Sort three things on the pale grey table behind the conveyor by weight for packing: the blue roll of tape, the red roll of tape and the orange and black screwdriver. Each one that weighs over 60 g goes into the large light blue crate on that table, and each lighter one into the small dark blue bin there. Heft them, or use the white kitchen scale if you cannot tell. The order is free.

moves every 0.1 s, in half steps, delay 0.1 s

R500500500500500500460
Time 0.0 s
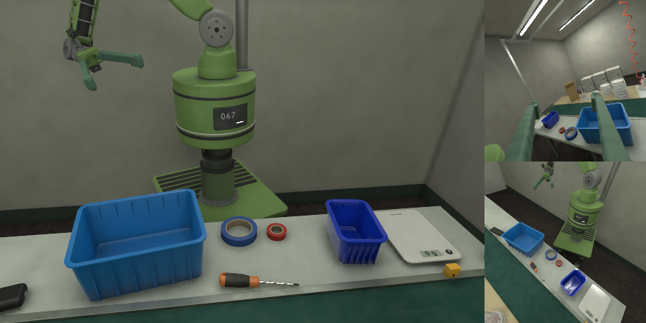C529 R407554483569507428429527435140e396463549

R508506497500500500460
R521516491500500500460
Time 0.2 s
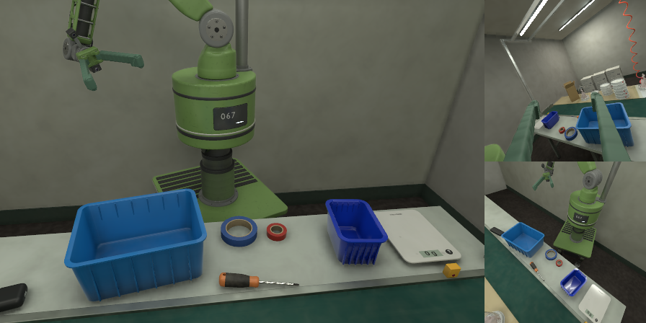C529 R408555483569507428429527435140e396463549

R539530481500500502500
R555544476502498504500
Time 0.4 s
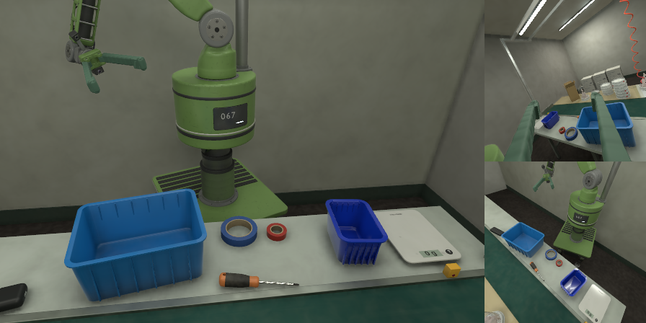C529 R412558481568507427429527435138e395464548

R568554471504496506460
R574560469505496510460
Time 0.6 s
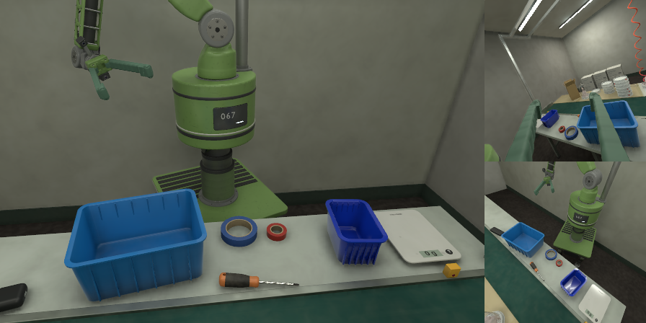C529 R420564478569509429429526435123e395466544

R576562469505494514461
R576562469507492518500
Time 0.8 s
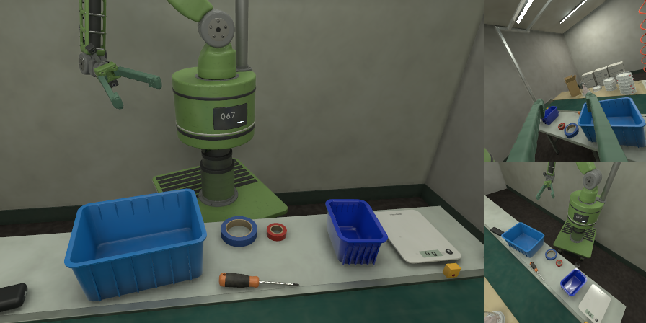C529 R428571475570513430429524433105e395467539

R576562469509492517500
R576562469509492519500
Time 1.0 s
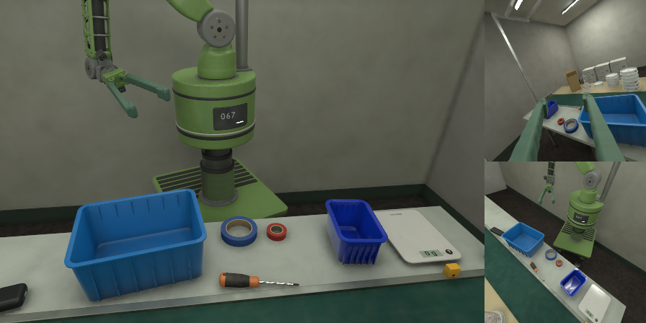C529 R437578471571520433430521432087e397467533

R576560469507492520500
R576560469507492520500
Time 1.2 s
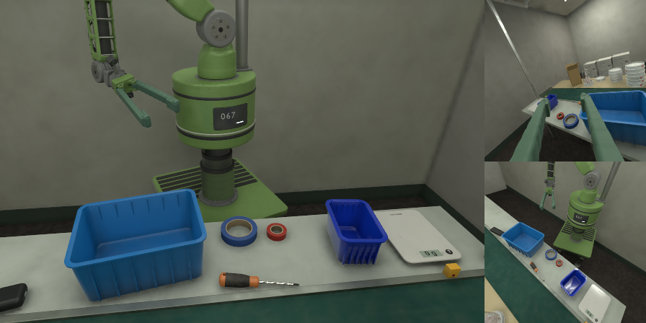C529 R445584467572526436431518430084e399467527

R576562469509492517500
R574562469509492517500
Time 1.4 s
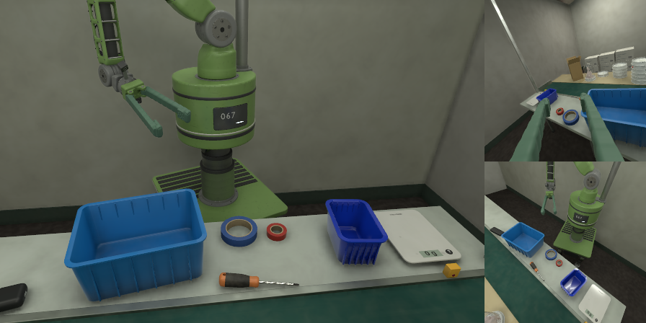C529 R454591464572533439432515428084e402468519

R574562469507492520500
R576560469507492520500
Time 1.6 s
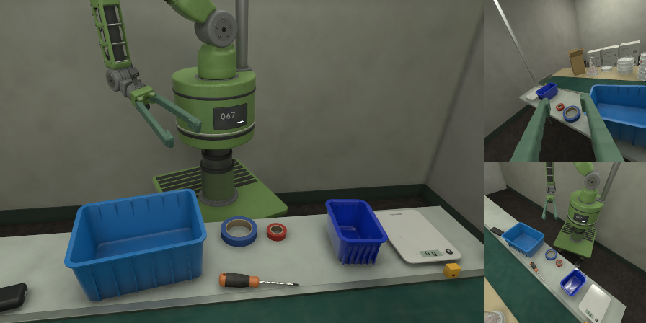C529 R462598460572539442434513426084e407469511

R576560469507494520500
R576562469507494520500
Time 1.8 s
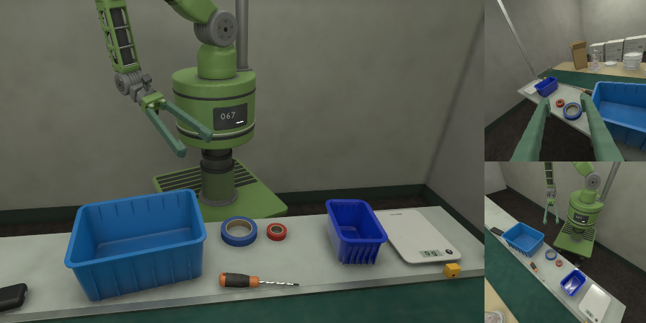C529 R471605457570546446435510425084e413470502

R574562469507492518500
R574560469507492518500
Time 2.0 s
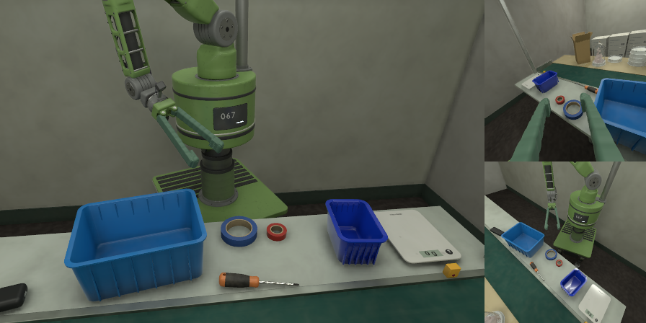C529 R479612454569552449437508423084e420472493

R574560469507494518500
R576560469507494520500
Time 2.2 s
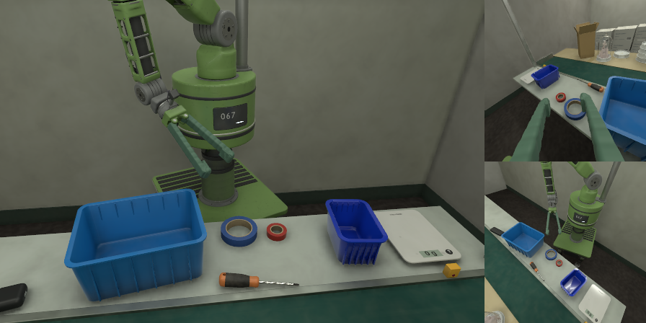C529 R488619450567558453439506421084e430475484

R576560469507492520500
R574562469507492518500
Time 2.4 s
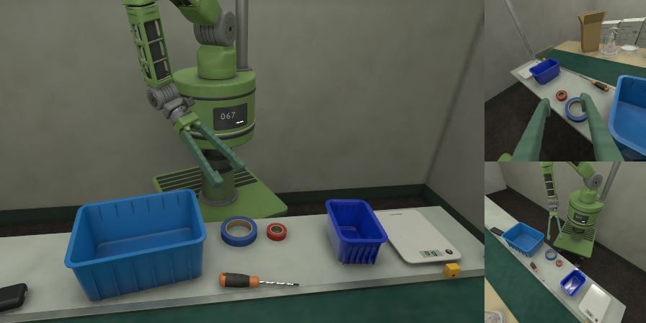C529 R496626447564564457441504419084e442476477

R574562469505494516500
R574560467503496516500
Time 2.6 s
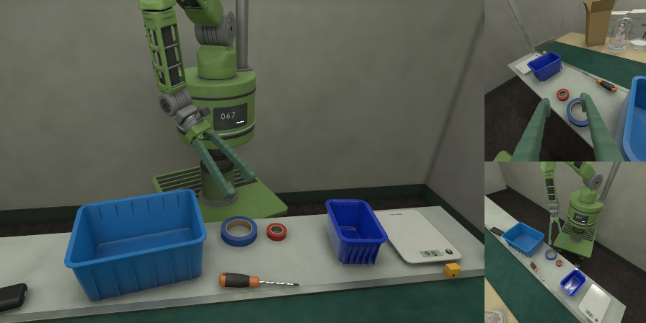C529 R505633443561569460444502417084e453479472

R570556469503496512500
R564552472503496508500
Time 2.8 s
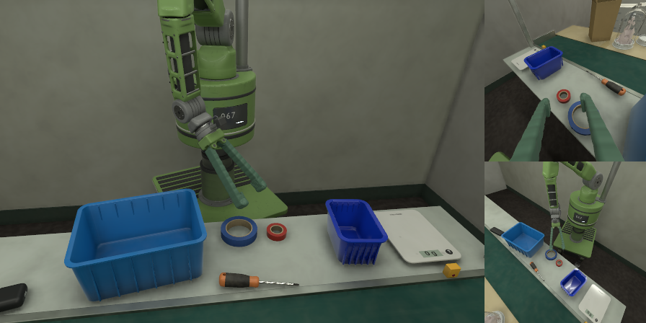C529 R513639440558572463445501416084e464483468

R552544474502498506500
R543536481
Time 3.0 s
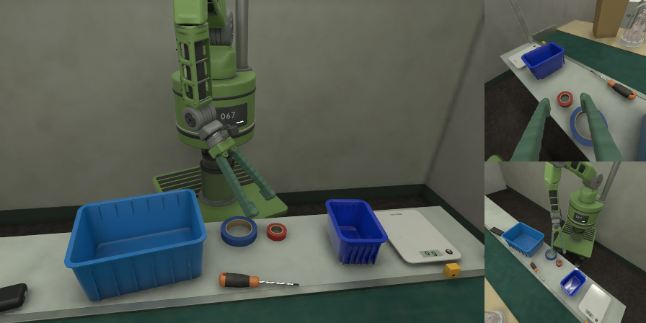C529 R519645437557574464446501416084e472487465

R531526486
R521520489
